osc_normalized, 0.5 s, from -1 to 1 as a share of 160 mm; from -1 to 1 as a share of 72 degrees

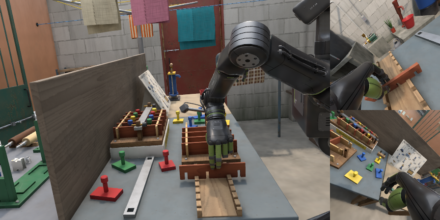R 302 -452 214, 0 0 -100, 100 0 0, 15, tips 15 32 124, 24 62 126, 6 62 126, -10 40 66, -22 39 60. L 386 265 59, -1 8 -100, 18 -98 -8, 4, tips 15 -37 124, 24 -56 126, 6 -56 126, -10 -40 62, -21 -40 56. Base. Camera 304 1047 436, 27 -93 -24, -96 -26 -9

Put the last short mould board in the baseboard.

[0.000, 0.001, 0.000, 0.000, 0.000, 0.000, 0.68, 0.000, 0.000, 0.000, 0.000, 0.000, 0.000, 0.000, 0.000, 0.000, 0.000, 0.000, 0.000, 0.000, 0.000, 0.000, 0.047, -0.188, 0.581, 0.000, -0.001, -0.190, 1.00, 0.000, 0.000, 0.000, 0.000, 0.000, 0.000, 0.001, -0.001, -0.006, 0.001, -0.006, -0.019, -0.003, 0.001, -0.016, 0.000, 0.000, 0.000]
